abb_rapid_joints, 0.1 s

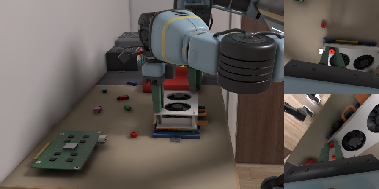R joints 141 15 -103 109 -76 77 132, 420 -11 80, 1 -1 -100, 66 75 0, 17. L joints 121 33 -82 97 90 -97 -131, 533 147 79, -1 0 -100, -27 -96 0, 17. Torso joints 323. Base. Camera 537 1070 409, 4 -95 -31, -100 -3 -4
T_ROB_R: MoveAbsJ [140.8,15.2,-103.1,109.4,-76.1,77.1,132.2], vmax, fine, tool0;
T_ROB_R: g_MoveTo 16.8;
T_ROB_L: MoveAbsJ [120.9,32.9,-82.1,97.0,89.7,-97.3,-131.5], vmax, fine, tool0;
T_ROB_L: g_MoveTo 16.6;
Set_torso [322.6];
Set_base [0.0,0.0,0.0];

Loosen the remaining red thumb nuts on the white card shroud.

T_ROB_R: MoveAbsJ [140.8,15.2,-103.1,109.4,-76.1,77.2,132.1], vmax, fine, tool0;
T_ROB_R: g_MoveTo 8.2;
T_ROB_L: MoveAbsJ [120.9,32.9,-82.1,97.0,89.7,-97.2,-131.3], vmax, fine, tool0;
T_ROB_L: g_MoveTo 8.8;
